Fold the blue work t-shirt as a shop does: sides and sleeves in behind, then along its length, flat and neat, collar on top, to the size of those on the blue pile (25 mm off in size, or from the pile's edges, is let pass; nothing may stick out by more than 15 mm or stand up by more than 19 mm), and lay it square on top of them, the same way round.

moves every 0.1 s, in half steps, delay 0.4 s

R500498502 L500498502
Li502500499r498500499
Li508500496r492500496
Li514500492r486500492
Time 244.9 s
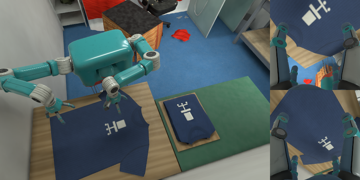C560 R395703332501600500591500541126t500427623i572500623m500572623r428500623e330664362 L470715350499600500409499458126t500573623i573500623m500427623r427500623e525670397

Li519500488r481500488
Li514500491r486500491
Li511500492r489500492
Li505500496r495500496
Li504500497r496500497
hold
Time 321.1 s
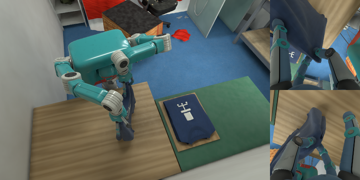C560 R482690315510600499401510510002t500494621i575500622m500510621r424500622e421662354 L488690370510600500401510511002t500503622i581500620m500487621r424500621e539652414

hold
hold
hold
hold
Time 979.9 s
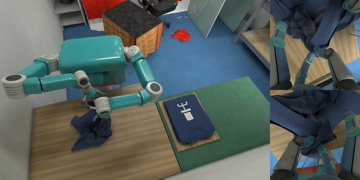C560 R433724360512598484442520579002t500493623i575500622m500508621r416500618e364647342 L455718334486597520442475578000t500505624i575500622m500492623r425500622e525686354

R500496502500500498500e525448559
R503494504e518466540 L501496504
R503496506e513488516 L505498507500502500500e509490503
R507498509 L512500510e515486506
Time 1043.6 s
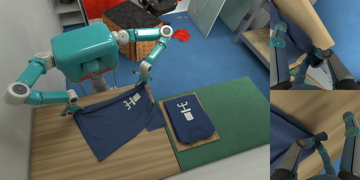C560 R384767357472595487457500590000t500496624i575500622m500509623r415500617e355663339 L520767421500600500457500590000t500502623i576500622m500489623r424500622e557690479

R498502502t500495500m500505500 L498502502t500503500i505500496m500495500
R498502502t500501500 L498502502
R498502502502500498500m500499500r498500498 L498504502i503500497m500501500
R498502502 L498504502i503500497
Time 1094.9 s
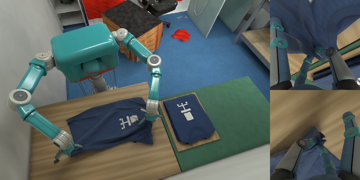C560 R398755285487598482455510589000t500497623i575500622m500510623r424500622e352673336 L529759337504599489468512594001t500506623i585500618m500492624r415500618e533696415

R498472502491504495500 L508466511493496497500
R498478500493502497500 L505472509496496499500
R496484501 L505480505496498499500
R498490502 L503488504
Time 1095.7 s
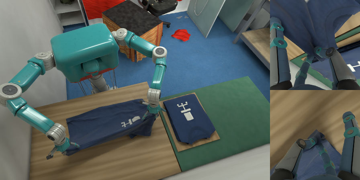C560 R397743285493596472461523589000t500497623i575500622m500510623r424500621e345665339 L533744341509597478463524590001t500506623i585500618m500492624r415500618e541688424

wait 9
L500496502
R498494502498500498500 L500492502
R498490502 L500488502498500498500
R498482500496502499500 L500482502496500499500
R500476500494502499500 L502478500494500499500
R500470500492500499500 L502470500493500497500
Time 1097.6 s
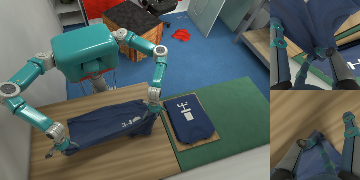C560 R397740285494595469462526588000t500497623i575500622m500510623r424500621e344663339 L534741341510596475463527589001t500506623i585500618m500492624r415500618e542687426

R500438500483500496500 L505436495485500494500
R500436498483500496500 L505434493485500494500
R501436496483500496500 L505434493485502494500
R501436496483500496500 L505434493485502492500
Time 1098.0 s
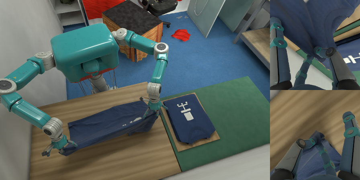C560 R397731284496592462462534586000t500497623i575500622m500510623r424500621e341658342 L535731340513594468464534587001t500506623i585500618m500492624r415500618e543683428

R501434496483500496500 L505434493483500492500t500470473
R502434498483498496500 L505434493483500494500
R501434496483500496500 L505434491485500494500
R501436494485500496500e492476517 L505434491487500494500
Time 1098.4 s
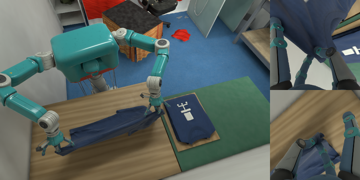C560 R398716283499586449463547580000t500496623i575500622m500510623r424500621e337651346 L536716338517588456467547582001t500506622i585500618m500492624r415500618e544676431

R501436494487500496500 L507434491487502494500
R501434494487500496500 L506434489487502494500
R501434494487500496500 L504434489487500496500
R499436492487500496500 L504434487487500496500
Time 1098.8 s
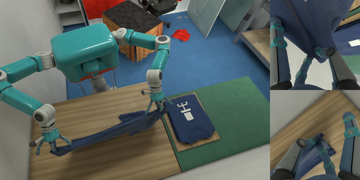C560 R399704282501580440464557574000t500496623i575500622m500509623r424500621e335648349 L537704336521582447470557577001t500505622i585500618m500492624r415500618e544673433

R501436492487500496500 L506434487487502494500
R503434491487500496500 L504434487485502494500
R503434491487500496500 L504434485485500496500
R500436490487500494500 L506436483487500496500
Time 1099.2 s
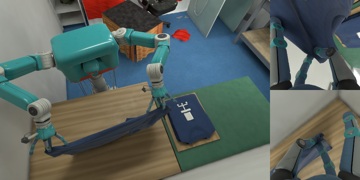C560 R399690280504574433466564568000t500496623i575500622m500509623r424500621e334644352 L539690333523576440472565571000t500505622i585500618m500491624r415500618e543668433

R500436490485500494500e502484512 L506436483487502494500
R502436490485500496500 L504436483487502494500
R504438489487500496500 L504436485487500496500
R502442490489500496500 L504442485489500496500
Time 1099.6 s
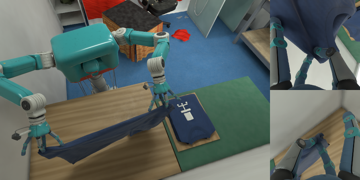C560 R400674277507566425469573561000t500496623i575500622m500509623r424500621e333641354 L540674329526568431476573563000t500505622i585500618m500491624r415500618e540663431

R500448490490500498500 L504448485489502496500
R499454492491500497500 L504454487490502498500
R501460494491500497500 L503460491491500497500
R501468496493500497500 L501468494493500497500
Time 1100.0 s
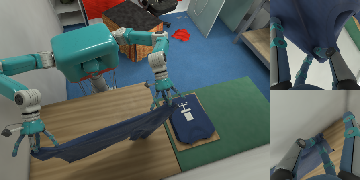C560 R401662275509559420471579554000t500496623i575500622m500509623r424500621e334638356 L541662325527561426479579557000t500505622i585500618m500491624r415500618e537660429

R499476496496500499500 L501474494495500497500
R500482498496500501500 L499480496496500499500
R498488500 L500488500
R498494502498500498500 L500492502
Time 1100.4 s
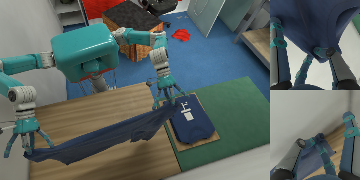C560 R401653272511553416473583549000t500496623i575500622m500509623r424500621e335637356 L542653322528556422481583552000t500505622i585500618m500491624r415500618e534657427

R498496502
R496498501500500500500
hold
R498496502
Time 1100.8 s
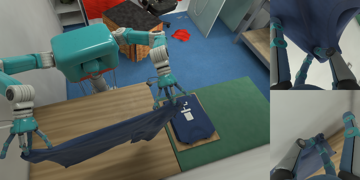C560 R402649271511551415473584547000t500496623i575500622m500509623r424500621e336637356 L542649320528553420482585550000t500505622i585500618m500491624r415500618e533656426

hold
hold
hold
hold
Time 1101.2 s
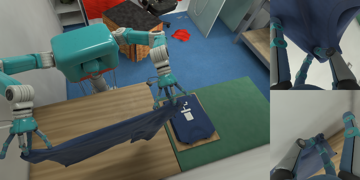C560 R401649271512551415474584547000t500496623i575500622m500509623r424500621e336637356 L542649320528553420482585550000t500505622i585500618m500491624r415500618e532656426

hold
hold
hold
hold
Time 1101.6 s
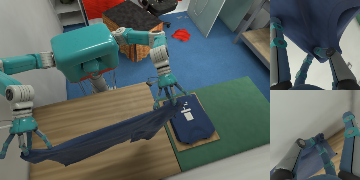C560 R401649271512551415474584547000t500496623i575500622m500509623r424500621e336637356 L542649320528553420482585550000t500505622i585500618m500491624r415500618e532656426

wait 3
R500496500 L500496500
R501498496498500500500 L501496496498500498500
R502498490496500499500 L504496487496500499500
R504498485494500499500 L507498481496500499500
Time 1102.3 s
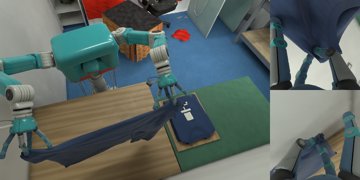C560 R402649271512551415474584547000t500496623i575500622m500509623r424500621e336637356 L542649320528553420482585550000t500505622i585500618m500491624r415500618e533656426

R505498479494500499500 L508500473493500497500
R506500475491500497500 L509500468491500497500
R510502470490500498500e517504491 L511502466489502496500
R511506468488500498500e517506491 L511502464487502496500
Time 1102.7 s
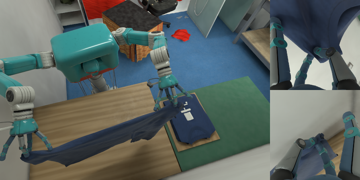C560 R402649269512549414474585545000t500496623i575500622m500509623r424500621e337637356 L543649318529552419483586549000t500505622i585500618m500491624r415500618e532656425

R510506470485500496500 L509506468485502496500
R507512477487500496500 L508512474485502494500
R502518488491498497500 L504518487489500496500t500471474
R500524498 L498522502496498499500
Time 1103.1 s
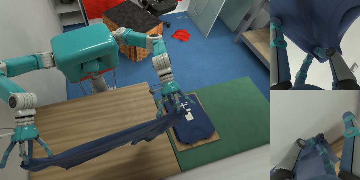C560 R404650263513543411475588540000t500496623i575500622m500509623r424500621e340638354 L546650310529546416485589543000t500505622i585500618m500491624r415500618e529658420

R497536505502496500500 L494532515502496502500
R497546507506496501500 L492542526507496503500
R497554509507496503500 L489552534507494503500
R498556510507496503500 L488554540507494503500
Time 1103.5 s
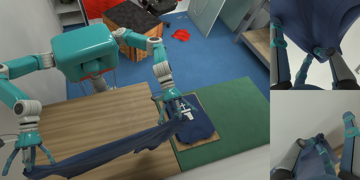C560 R406654258514536408477592533000t500496623i575500622m500509623r424500621e341641352 L547654305530537412488593535000t500505622i585500618m500491624r415500618e529662418

R496554511509496503500e491508497 L488554542507496503500
R496550513509496503500 L486548541509496503500
R495544519509498505500 L488544540510496502500
R491542522511498506500 L486538541511496504500
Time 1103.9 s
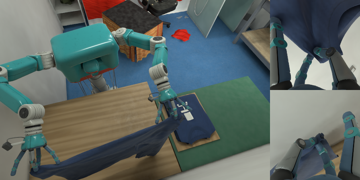C560 R406666259517540410475590535000t500496623i575500622m500509623r424500621e338644350 L545665311533541415485591539000t500505622i585500618m500491624r415500618e535665423

R490540528513500508500 L486538543511496506500
R491538534513500508500 L486534545511496506500
R491538536511498506500 L486534545511496504500
R489538536511498506500 L484534545511496504500
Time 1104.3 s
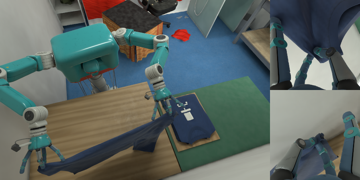C560 R405677262517547413471587541000t500496623i575500622m500509623r424500621e336646350 L543675319535547419482588544000t500505622i585500618m500491624r415500618e541668430

R487536534511500506500 L484534545511498504500
R489534534509502507500e495496505 L486532545513498506500
R489536536509502509500 L486534545513498506500
R491534536509504509500 L486536545511498504500
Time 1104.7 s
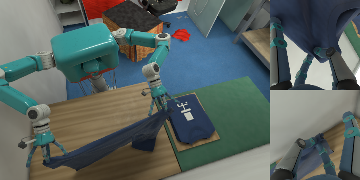C560 R403687269516555418466581548000t500496623i575500622m500509623r424500621e333647350 L539684328535555424477583550000t500505622i585500618m500491624r415500618e545669435

R489534534509504507500 L488536544511498504500
R489534536509504507500 L488534542511500506500
R487532536509504509500 L486536543513500506500
R489532536507502509500 L486536543513500506500
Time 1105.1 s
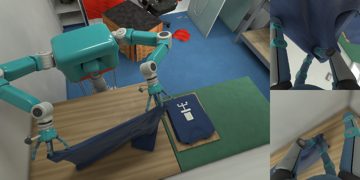C560 R401696276511562423462575555000t500496623i575500622m500509623r424500621e332646351 L536693338533563430473578557000t500505622i585500618m500491624r415500618e547670440

R489532536507502507500 L488536542511500506500
R488532538509504507500 L488536540511500504500
R487530536509504507500 L490532538511500504500
R489526532507502507500e504496501 L489530534509500505500
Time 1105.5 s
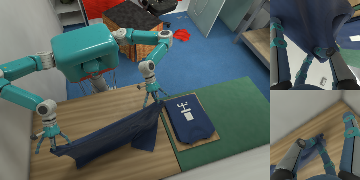C560 R399704284505568427460569561000t500496623i575500622m500509623r424500621e331647350 L533701347531570436470571564000t500505622i585500618m500491624r415500618e550672444

R490522530507502507500 L491526532509500505500
R492518527505502505500 L494522529509500505500
R491516524505502505500 L493520523507500503500
R491512520505502503500 L493518521506500501500
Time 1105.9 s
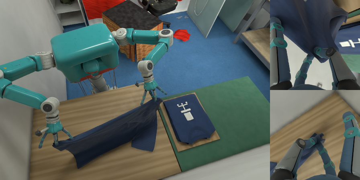C560 R396711292501572431458563565000t500496623i575500622m500509623r424500621e331648350 L531710355528576442467565569000t500505622i585500618m500492624r415500618e551673448

R494508515503502504500 L496512517504498501500
R496506513 L498508512502500502500
R498504510502500502500 L498504510502500502500
R497500507 L499502506
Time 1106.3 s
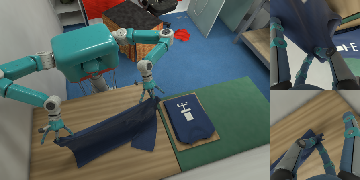C560 R395716297497575434456558568000t500496623i575500622m500509623r424500621e331647350 L529716361526580446466560572000t500505622i585500618m500492624r415500618e553675451

R496498503
hold
hold
hold
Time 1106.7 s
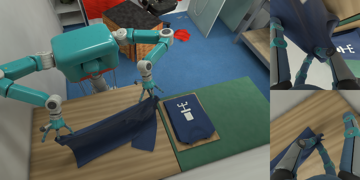C560 R394718300496576435456556570000t500496623i575500622m500509623r424500621e331648350 L528718363525582448465558574000t500505622i585500618m500492624r415500618e553675452

hold
hold
hold
hold
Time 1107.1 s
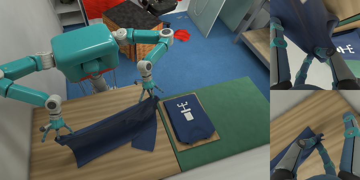C560 R394718300496576436456556570000t500496623i575500622m500509623r424500621e331648350 L529718363525582448465558574000t500505622i585500618m500492624r415500618e553675452

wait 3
R499500504500502502500 L499498506502500500500
R497504507 L497502509502500502500
R496508511504500501500 L496508513504500501500t500470474
R494512517507500503500 L495512519507500503500
R493520521507502505500 L492518526509500505500
R492526527509502505500 L491524532509500505500
R489530534511502504500 L489530536511500504500
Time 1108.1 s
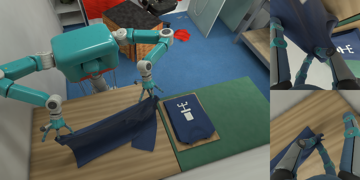C560 R394718300495576436456556570000t500496623i575500622m500509623r424500621e332648350 L528719364525582449465557574000t500505622i585500618m500492624r415500618e553675453

R487532536513504506500e509502495 L486534541513500506500
R488536538513504506500e513502494 L486536543515500508500
R490538540513504506500 L488536542515500508500
R486538541513504508500 L486538543515500506500
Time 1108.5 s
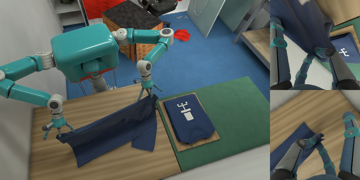C560 R392723305492580440455550574000t500496623i575500622m500509623r424500621e332649349 L527723368522586453463552577000t500505622i585500618m500492624r415500618e554676454

R486536541513502508500 L486538543515500506500
R488536540515502506500 L488536542515500508500e504504514
R488536540515502506500 L488536542515500508500e501504508
R486534541513504506500 L486536543515500508500
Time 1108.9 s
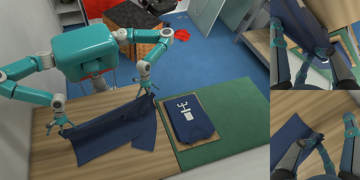C560 R390732313487585449455541579000t500496623i575500622m500509623r424500621e334650348 L524732377518591463461541582000t500505622i585500618m500492624r415500618e555678457

R486534543513504506500 L486538543515500508500
R488534542515502506500 L488538542515500506500
R488536540517502506500 L488540542515500506500
R486536541519504503500e509514493 L486540541515500508500
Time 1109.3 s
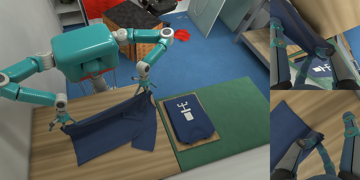C560 R387741322482589459454530584000t500496623i575500622m500510623r424500621e336652346 L521741386513596473459529587000t500505622i585500618m500492624r415500618e555680459

R486534543519504503500 L488538540515500508500
R486532543517502504500 L488538540515500508500
R486532541517502504500t500530472 L488536540515500508500
R487528536515502504500 L489532536513500506500
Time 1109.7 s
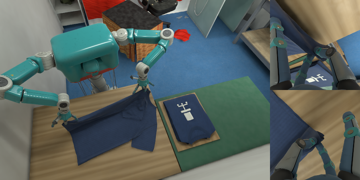C560 R384749331477593470455518588000t500497623i575500622m500510623r424500621e338656343 L518751396508599485458517589000t500506622i585500618m500492624r415500618e556683461

R489524532512502502500 L490528530511500504500
R492518526510502502500 L494522525509500505500
R493514521509502503500 L495516519509500503500
R496508515506502501500 L496510513t500470473
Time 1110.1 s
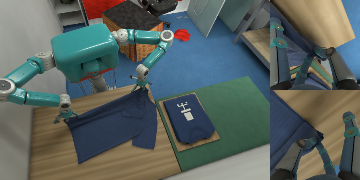C560 R381758341474595484457503590000t500497623i575500622m500510623r424500621e339661341 L514761405501600497458503590000t500506622i585500618m500492624r415500618e556688462

R495504509 L497506509502500502500
hold
R498498502
hold
